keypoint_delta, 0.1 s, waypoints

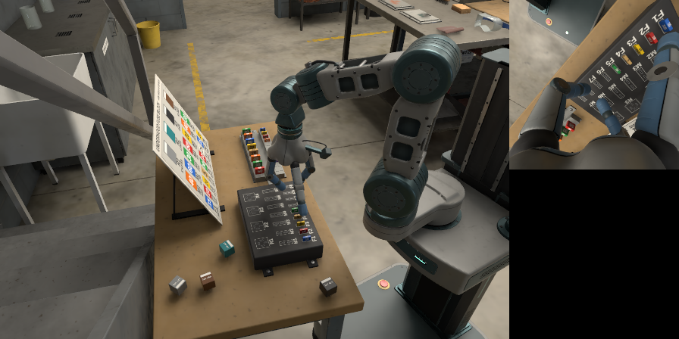R 62 652 760, 0 100 0, -98 0 -19, 21, tips 0 -21 157, 122 0 140, 0 19 157, -120 0 142. Base. Camera 745, -3 62 79, 100 5 0

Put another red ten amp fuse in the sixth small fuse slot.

R487500577504499500495499498t500499500i502500498m500503501r496500497 B500500500
